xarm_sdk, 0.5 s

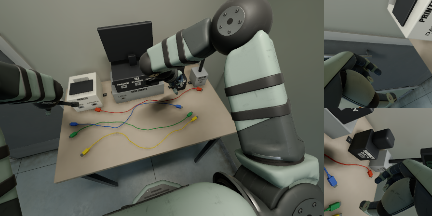R 513 -216 182, -25 -28 -92, 85 -52 -7, 25, tips 12 13 104, 12 66 105, 5 37 63, -8 34 56. L 563 339 188, -3 50 -86, -96 -25 -11, 25, tips 13 -13 104, 13 -66 105, 5 -36 63, -8 -33 55. Base. Head -17 56. Camera 123 -20 664, 53 -16 -83, -29 -96 0
right.set_servo_cartesian([513.5, -215.6, 181.7, -175.4, 22.0, 60.2])
right.set_gripper_position(267)
right.move_thumb(12.4, 13.2, 104.3)
right.move_index(12.2, 65.7, 105.1)
right.move_middle(5.2, 36.6, 62.8)
right.move_ring(-8.4, 34.3, 55.5)
left.set_servo_cartesian([563.2, 339.4, 188.1, -172.7, 29.4, -71.7])
left.set_gripper_position(266)
left.move_thumb(12.7, -13.2, 104.3)
left.move_index(12.8, -65.7, 105.1)
left.move_middle(5.2, -36.5, 62.8)
left.move_ring(-8.4, -33.3, 55.3)
base.move(0.0, 0.0, 0.0)
head.move(-17.1, 56.1)

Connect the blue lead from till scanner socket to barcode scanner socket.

right.set_servo_cartesian([521.2, -232.1, 82.8, -179.3, 33.8, 56.2])
right.set_gripper_position(270)
right.move_thumb(12.6, 13.0, 104.2)
right.move_index(12.2, 65.6, 105.1)
right.move_middle(5.3, 36.5, 62.5)
right.move_ring(-8.4, 33.5, 55.8)
left.set_servo_cartesian([574.3, 332.2, 85.4, -178.2, 40.8, -99.6])
left.set_gripper_position(265)
left.move_thumb(12.8, -12.8, 104.2)
left.move_index(12.9, -65.5, 104.9)
left.move_middle(5.2, -35.7, 62.2)
left.move_ring(-8.4, -33.3, 55.2)
base.move(-0.1, 0.0, 0.0)
